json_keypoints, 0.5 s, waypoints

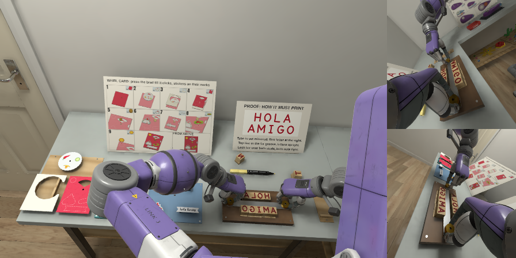R 432 -79 44, 0 0 -100, 39 92 0, 11, tips 16 29 124, 15 65 126, 7 45 64, -10 43 56. L 433 112 44, 1 0 -100, -18 98 0, 11, tips 17 -29 124, 15 -64 126, 7 -45 63, -10 -43 55. Base. Camera -17 260 894, 67 -1 -74, 4 -100 5
{"right": {"points": [431.9, -79.1, 164.2, 426.0, -93.0, 44.2, 438.1, -64.5, 44.3], "thumb": [15.5, 28.9, 124.0], "index": [14.9, 64.8, 125.9], "middle": [6.7, 44.9, 63.8], "ring": [-10.0, 43.0, 56.4]}, "left": {"points": [431.9, 111.6, 164.3, 430.2, 127.0, 44.3, 435.6, 96.6, 44.3], "thumb": [16.6, -28.9, 124.0], "index": [15.0, -64.1, 125.6], "middle": [6.7, -45.3, 62.5], "ring": [-10.0, -43.1, 55.4]}, "base": [0.0, 0.0, 0.000]}

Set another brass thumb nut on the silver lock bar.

{"right": {"points": [432.3, -79.2, 163.1, 422.7, -82.8, 43.1, 441.7, -76.5, 43.1], "thumb": [16.2, 34.3, 122.7], "index": [16.4, 55.2, 123.2], "middle": [6.8, 44.2, 66.2], "ring": [-9.9, 42.0, 57.9]}, "left": {"points": [432.3, 112.1, 163.2, 438.8, 119.5, 43.2, 426.4, 103.9, 43.2], "thumb": [14.5, -31.6, 123.0], "index": [16.1, -56.9, 123.8], "middle": [6.7, -44.3, 64.0], "ring": [-10.0, -42.6, 56.9]}, "base": [0.1, 0.1, 0.000]}
